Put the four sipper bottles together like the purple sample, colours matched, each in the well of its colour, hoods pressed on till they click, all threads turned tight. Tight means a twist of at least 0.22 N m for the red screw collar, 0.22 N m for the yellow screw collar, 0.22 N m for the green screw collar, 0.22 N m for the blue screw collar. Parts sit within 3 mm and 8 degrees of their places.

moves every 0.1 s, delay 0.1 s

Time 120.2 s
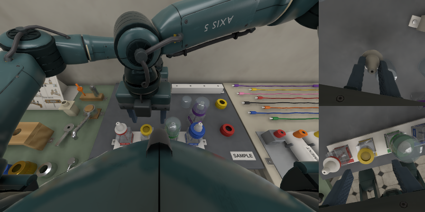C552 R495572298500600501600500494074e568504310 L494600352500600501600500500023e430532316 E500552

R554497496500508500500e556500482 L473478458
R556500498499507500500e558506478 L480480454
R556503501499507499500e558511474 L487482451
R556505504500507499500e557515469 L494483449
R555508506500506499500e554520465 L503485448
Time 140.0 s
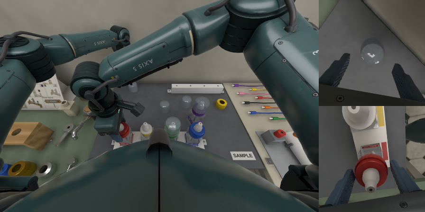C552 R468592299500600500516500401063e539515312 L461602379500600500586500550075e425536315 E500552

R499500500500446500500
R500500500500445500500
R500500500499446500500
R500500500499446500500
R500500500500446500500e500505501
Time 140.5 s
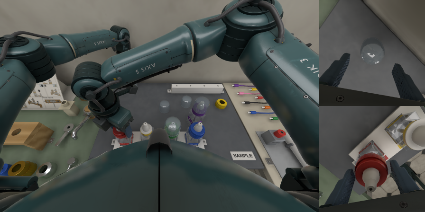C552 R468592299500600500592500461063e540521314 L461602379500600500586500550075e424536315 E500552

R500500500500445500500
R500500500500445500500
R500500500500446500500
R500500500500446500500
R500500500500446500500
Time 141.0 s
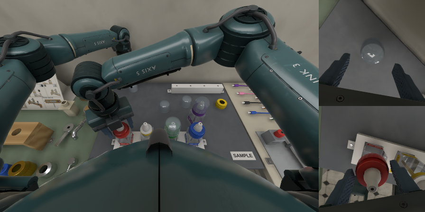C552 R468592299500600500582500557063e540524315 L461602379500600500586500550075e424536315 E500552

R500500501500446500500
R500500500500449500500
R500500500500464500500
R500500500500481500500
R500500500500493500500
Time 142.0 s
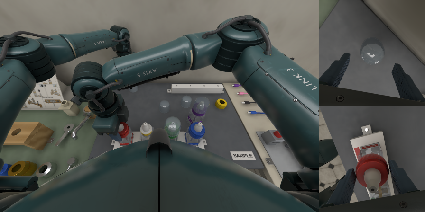C552 R468592299500600500501500600055e541528315 L461602379500600500586500550075e424536315 E500552

hold
hold
hold
R500500500500522500500e499494499
R500500500500543500500
R500500500500551500500
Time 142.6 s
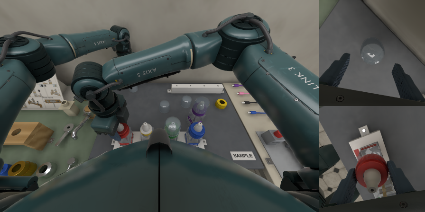C552 R468593299500600500522500597054e541527315 L461602379500600500586500550075e424536315 E500552

R500500500500552500500
R500500500500553500500
R500500500500553500500
R500500500500552500500
R500500499500552500500
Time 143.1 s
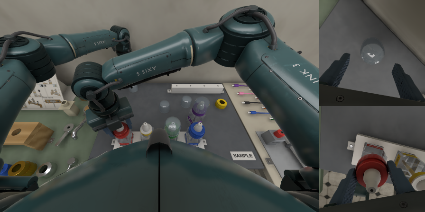C552 R468593299500600500593500537054e540524315 L461602379500600500586500550075e425536315 E500552

R500500499500552500500
R500500499500552500500e499491498
R500500500499552500500
R500500500499552500500
R500500499500553500500
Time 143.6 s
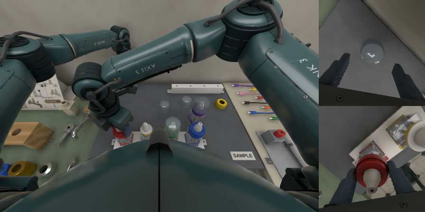C552 R468593299500600500584500445054e540520314 L461602379500600500586500550075e425536315 E500552

R500500499500550499500
R500500499500535500500
R500500500500519500500
R501500500499510500500
R500500500499508500500
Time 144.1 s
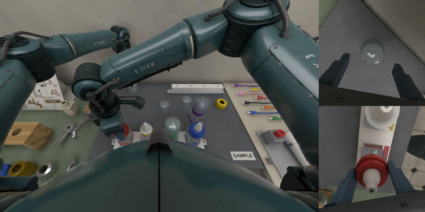C552 R468593299500600501535501406054e539517313 L461602379500600500586500550075e424536315 E500552

R500500499499507500500e498495498
R500500499500507499500
R500500499500507499500
R500500500500508500500
R501500500499507500500
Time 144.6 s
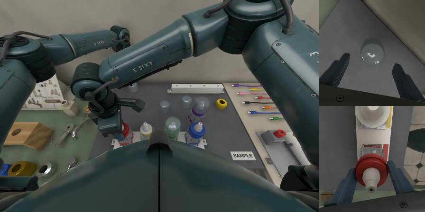C552 R468593299500600501523501403054e538516312 L461602379500600500586500550075e425536315 E500552

R501500500499505500500
R501500500500503500500
R500500500500503500500
R500500500500503500500
R500500500500503500500
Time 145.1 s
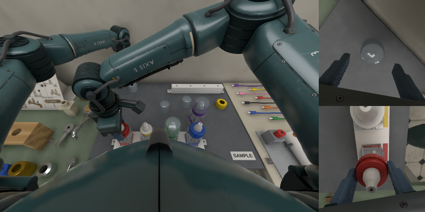C552 R468593299500600500517500401053e539515312 L461602379500600500586500550075e425536315 E500552

R500500500500506500500
R500500500500500500500
hold
hold
hold
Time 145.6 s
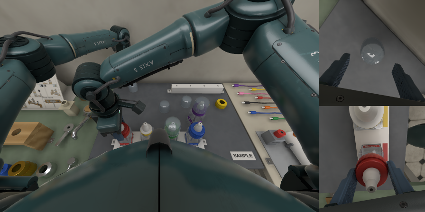C552 R468593299500600500516500401053e539515312 L461602379500600500586500550075e425536315 E500552

hold
R500500500500499500514
hold
R500500500500500500500
hold
R500496500
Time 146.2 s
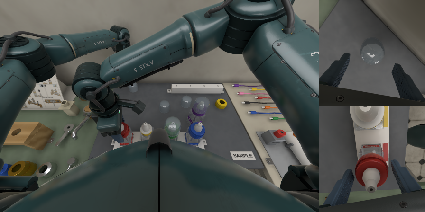C552 R468593299500600500517500401067e539516312 L461602379500600500586500550075e425536315 E500552

R500486500
R503475501500498500500
R508466503500494500500
R518464508500490500508
R531470514500488500500
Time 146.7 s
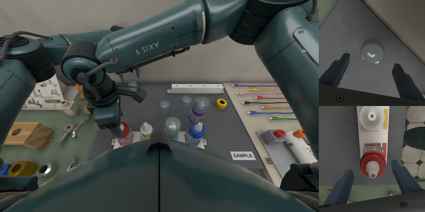C552 R471581300500600500523500403067e542511312 L461602379500600500586500550075e425536315 E500552

R542478519500487500500
R548484521500488500500
R550489522500490499500
R550493523500491499500
R551496523500492500500e549505492
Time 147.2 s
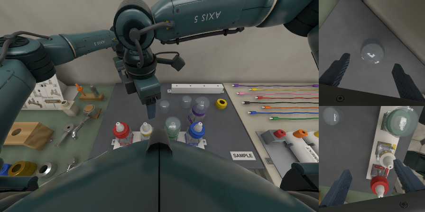C552 R494571311500600501543501410075e566508312 L461602379500600500586500550075e424536315 E500552

R551498523500492500500e549505488
R551500523500492499500e546507486
R551502523500492499500e543511485
R551503523500492499500e542512483
R551505522500493500500e538512481
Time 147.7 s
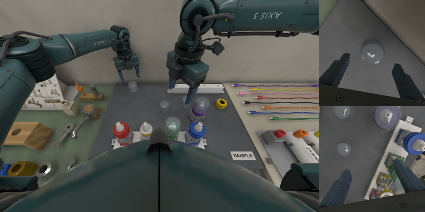C552 R522571323499600500556501417075e593512306 L461602379500600500586500550075e425536315 E500552

R551507523500493500500e534512480
R551509523500492499500
R550511523500492499500
R549513522500492500500
R549516522500492500500
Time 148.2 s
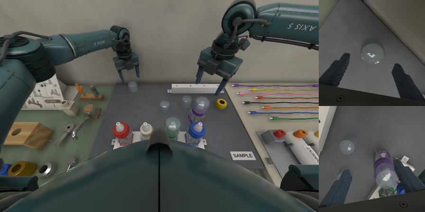C552 R549575335500600500567500426075e611520295 L461602379500600500586500550075e424536315 E500552

R548519522500492500500
R546522521500491499500
R544527520501490499500e509510491
R540532518501489500500
R534539516500489500500
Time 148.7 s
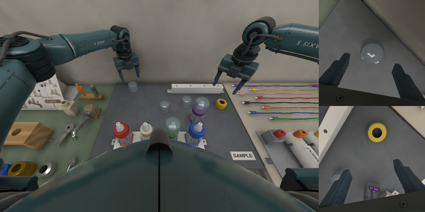C552 R574588346500600500578500438075e620527288 L461602379500600500586500550075e424536315 E500552

R525540512500490500500
R513534507501492500500
R506523503501494500500
R501511501
R500503500
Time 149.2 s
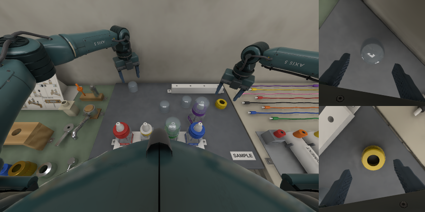C552 R584605351500600500587500451075e621534287 L461602379500600500586500550075e424536315 E500552

hold
hold
R500505499
R500513497
R500524497
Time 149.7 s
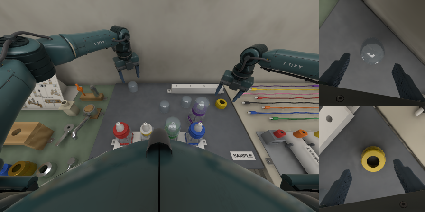C552 R584606350500600500587500451075e621535287 L461602379500600500586500550075e425536315 E500552

R500530498
R500527499
R500518500
R500508500
R500503500
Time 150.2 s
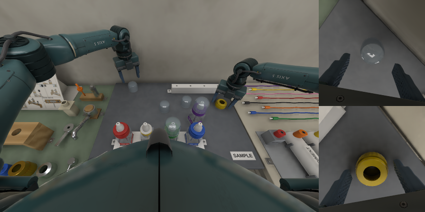C552 R584619350500600500587500451075e620540288 L461602379500600500586500550075e425536315 E500552

hold
hold
R500499500500500500471
hold
hold
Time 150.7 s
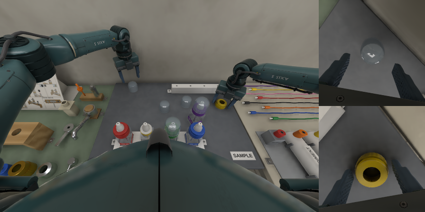C552 R584619350500600500587500451064e620540288 L461602379500600500586500550075e425536315 E500552

hold
hold
hold
R500499500
R498491500500498500500
R493481500500496500500e500490501
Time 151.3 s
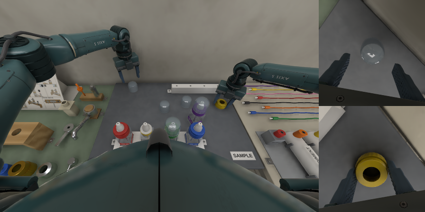C552 R584618350500600500587500451053e620540288 L461602379500600500586500550075e425536315 E500552

R479474501500494500500e495488506
R465471501500493500500e489486513
R455472500500493499500e484487518
R452473498500493500500
R450475496500494500500
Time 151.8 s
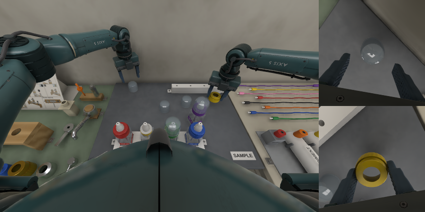C552 R568604350500600501592500461053e616533293 L461602379500600500586500550075e425536315 E500552

R449476493499495500500
R449477490499495500500
R450478487500494500500
R451478484500495501500
R451479480500495501500e474486515
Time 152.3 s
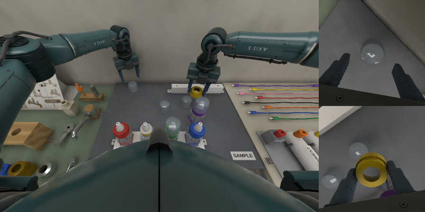C552 R541591345501600500596499471053e604528303 L461602379500600500586500550075e425536315 E500552

R453480477500495500500
R454481474500495500500
R456482470500495500500
R458482467500495500500
R460483464500494501500
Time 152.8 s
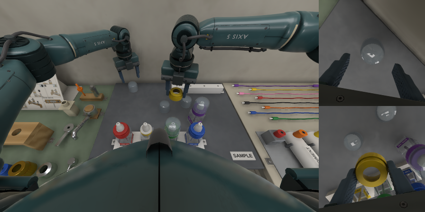C552 R516581331501600501598500480053e589522310 L461602379500600500586500550075e425536315 E500552

R462485462499494501500
R464487459499494500500e468485505
R467489457500494500500
R470494458500493500500
R475499462500492500500
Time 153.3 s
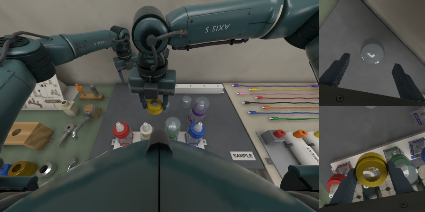C552 R496574309500600501600500491053e573514314 L461602379500600500586500550075e425536315 E500552

R484506473499493500500
R492512485499495501500
R497510494499497501500
hold
hold
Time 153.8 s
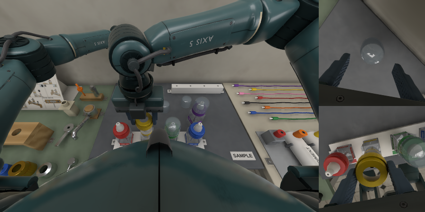C552 R490577298500600500600500501053e563515315 L461602379500600500586500550075e424536315 E500552

hold
R501508500 L500508501
R501516499 L501517501
R501519499 L501530501
R500519500 L501537501
R500520500 L500533500
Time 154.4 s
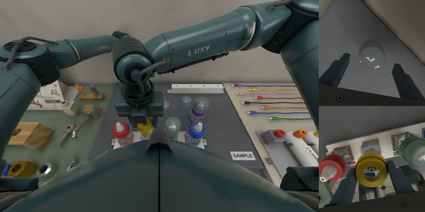C552 R490583298500600500600500501053e563518316 L462609380500600500586500550075e426540315 E500552

R500518500 L500522500
R500513500 L500511500
R500507500
R500503500
hold
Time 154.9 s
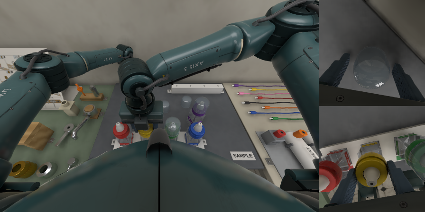C552 R490591298500600500600500501053e562522317 L462620379500600500586500550075e428545315 E500552

hold
R500500500500522500500e497493498
R500500500500545500500
R500500500500554500500
R500500499500554499500
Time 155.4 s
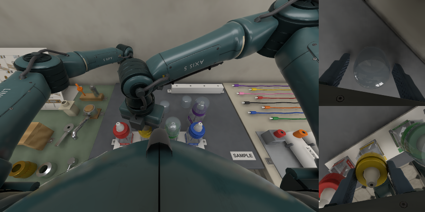C552 R490591299499600500592501460053e562520316 L462619380500600500586500550075e428545315 E500552

R500500499500554499500
R500500500500555499500
R500500500500555500500
R500500499499555500500e498490497
R500500499499555500500
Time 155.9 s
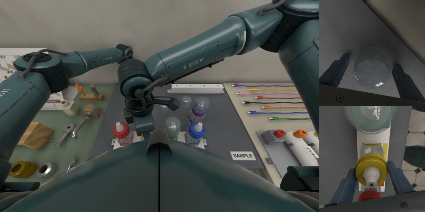C552 R490591299500600501515501401053e561516315 L462619380500600500586500550075e428545315 E500552

R500500499499555500500
R500500499499554500500
R500500499499554500500
R499500499499555500500
R500501499500555500500e496488496
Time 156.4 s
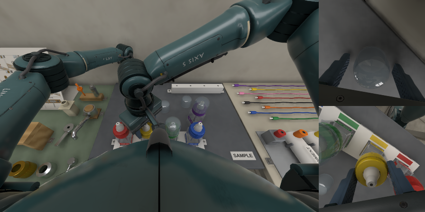C552 R490591299500600501424501435053e559511314 L462619380500600500586500550075e428545315 E500552

R500501500500554500500
R500501500500555500500
R500501500500555500500
R500501500500555500500
R501501500500554500500e495486493
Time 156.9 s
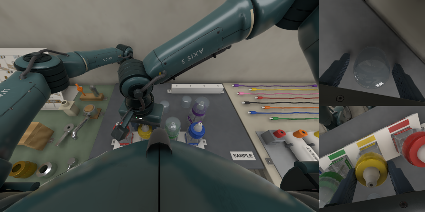C552 R490591299500600500404500529053e557505311 L462619380500600500586500550075e428545315 E500552

R501501499500551500500
R500501499500536499500
R500501499499519499510
R501501500499507499500
R501501499499502500500
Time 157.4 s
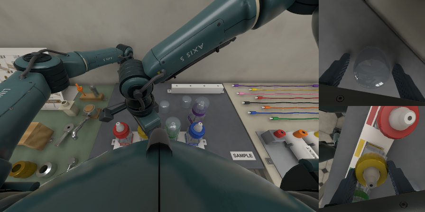C552 R490591299500600501442499582053e555499308 L462619380500600500586500550075e428545315 E500552

hold
R500501499
hold
hold
hold
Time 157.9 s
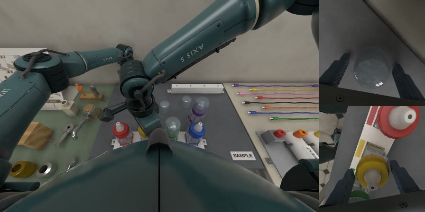C552 R490591299500600500443500582063e555499308 L462619380500600500586500550075e428545315 E500552

R500499500500496500500
R500499500500478500500
R500500500500458500500
R500501500500448500500
R500500500500446500500
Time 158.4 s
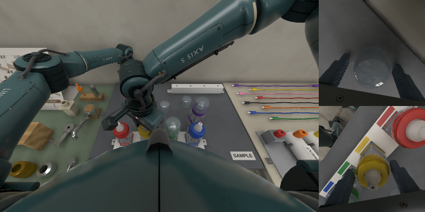C552 R490591298500600500415500552063e556502310 L462619380500600500586500550075e428545315 E500552

R500500500500445500500
R500500500500445500500
R500500500500446500500e503509504
R500500500500446501500
R500500500500446500500
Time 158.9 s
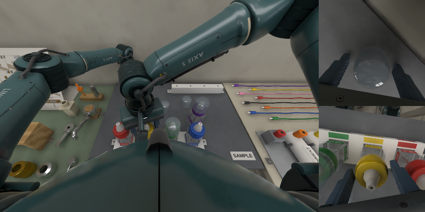C552 R490591298500600500410500456063e558509313 L462619380500600500586500550075e428545315 E500552

R500500500500446500500
R499500500500446500500
R500500500500445500500
R500500501500446500500e502507502
R500500500500446500500
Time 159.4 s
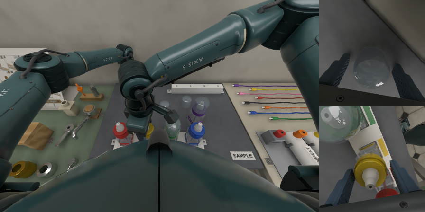C552 R490591298500600500490501401063e560515315 L462619380500600500586500550075e428545315 E500552

R500500500500446500500
R500500500499446500500
R500500500499446500500
R500500500500446500500e501505501
R500500500500446500500
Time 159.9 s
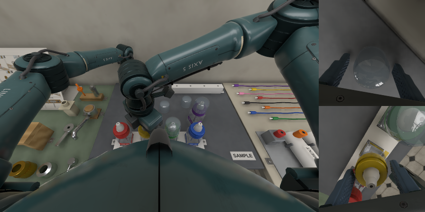C552 R490591298500600500578500437063e561519316 L462619380500600500586500550075e428545315 E500552

R500500500500445500500
R500500500500445500500
R500500500500446500500
R500500500500446500500e502503501
R500500500500446500500
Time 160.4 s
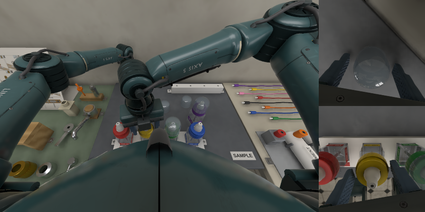C552 R490591298500600500595500532063e562523317 L462619380500600500586500550075e428545315 E500552

R500500500500446500500
R500500500500446500500
R500500500500445500500
R500500500500448500500
R500500500500464500500
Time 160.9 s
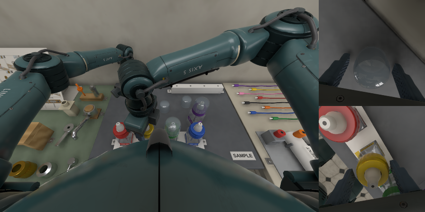C552 R490591298500600500524500597063e562525317 L462619380500600500586500550075e428545315 E500552

R500500500500482500500
R500500500500493500500
hold
hold
R500501500500501500482
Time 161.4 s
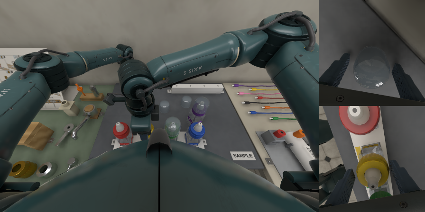C552 R490591298500600500498500600063e562527317 L462619380500600500586500550075e428545315 E500552

hold
R500500500
hold
hold
hold
R500500500500522500500e499494499
